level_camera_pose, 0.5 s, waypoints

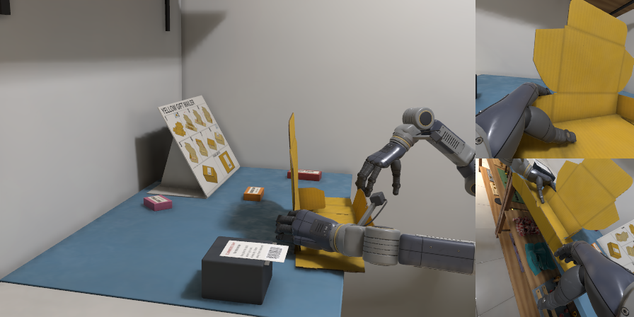R 408 384 1368, -7 100 -3, -90 -8 -43, 90, tips 15 -5 124, 21 99 125, 4 100 125, -13 100 122, -28 99 105. L 150 405 1101, -17 51 84, 88 46 -10, 64, tips 27 -2 126, 21 -74 125, 4 -87 125, -12 -85 122, -27 -87 109. Base. Camera 1253, 0 21 98, 100 -1 0
R602596592493600497410492457090t500500500i500500500m500500500r500500500l500500500 L537601525483551584588546490064t500500500i500500500m500500500r500500500l500500500 B500500500

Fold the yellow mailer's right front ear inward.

R590598592494600497409493459090t500501500i500501500m500500501l500501500 L538606527481553583587548489074t466512494i500502500l500501500
